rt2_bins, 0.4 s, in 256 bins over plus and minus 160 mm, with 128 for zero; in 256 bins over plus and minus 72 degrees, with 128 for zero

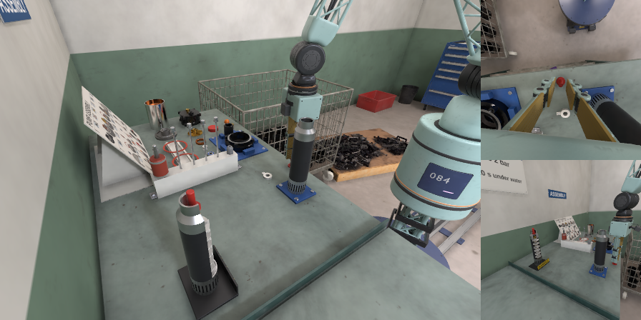R 439 -467 54, 0 0 -100, 57 82 0, 31. Base. Camera 1116 -163 508, -64 -53 -55, -63 78 -1

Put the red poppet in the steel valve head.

0 128 128 128 128 128 128 243 128 128 128
